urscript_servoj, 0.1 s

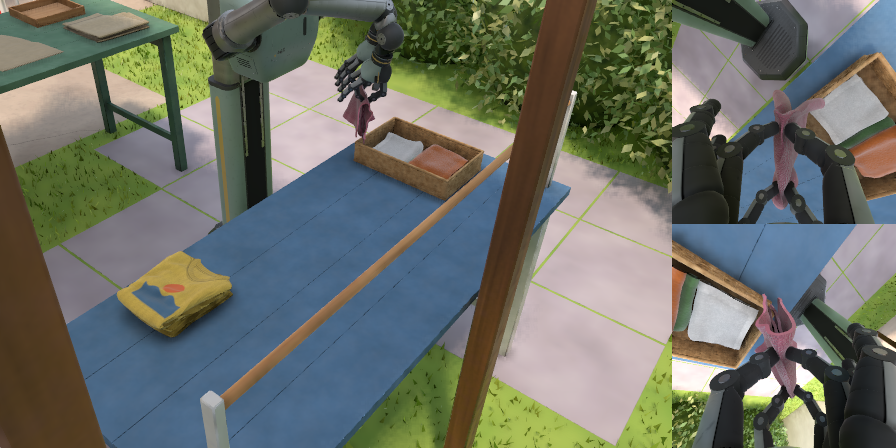R joints 126 11 -116 94 -71 54 -48, 448 -26 1027, -33 5 -94, -74 -63 23, 3, tips 0 -13 143, 23 77 145, 0 8 144, -23 78 145. L joints 124 27 -103 119 -68 40 47, 380 50 1026, -21 -13 -97, 74 63 -24, 4, tips 0 9 143, 23 -77 145, 0 -12 146, -23 -78 145. Torso joints 664. Base. Camera 1423 -1523 1908, -46 65 -61, 80 60 3
servoj([2.2029, 0.1969, -2.0187, 1.6361, -1.2336, 0.9362, -0.8464]) # right
rq_move(248) # right
set_thumb([0.000, -0.013, 0.143]) # right
set_index([0.023, 0.077, 0.145]) # right
set_middle([0.000, 0.008, 0.144]) # right
set_ring([-0.023, 0.078, 0.145]) # right
servoj([2.1704, 0.4799, -1.7922, 2.0793, -1.1939, 0.6897, 0.8146]) # left
rq_move(248) # left
set_thumb([0.000, 0.009, 0.143]) # left
set_index([0.023, -0.077, 0.145]) # left
set_middle([0.000, -0.012, 0.146]) # left
set_ring([-0.023, -0.078, 0.145]) # left
set_torso([0.664])
set_base([0.000, 0.000, 0.0000])

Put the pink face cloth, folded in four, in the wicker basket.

servoj([2.2032, 0.1927, -2.0069, 1.6663, -1.1885, 0.9575, -0.6718]) # right
rq_move(255) # right
set_thumb([0.000, -0.003, 0.139]) # right
set_index([0.023, 0.078, 0.145]) # right
set_middle([0.000, -0.005, 0.138]) # right
servoj([2.1964, 0.5288, -1.8339, 2.1022, -1.1800, 0.7354, 0.6774]) # left
rq_move(255) # left
set_thumb([0.000, 0.002, 0.139]) # left
set_index([0.023, -0.078, 0.145]) # left
set_middle([0.000, 0.006, 0.138]) # left
set_torso([0.663])
set_base([0.000, 0.000, 0.0004])
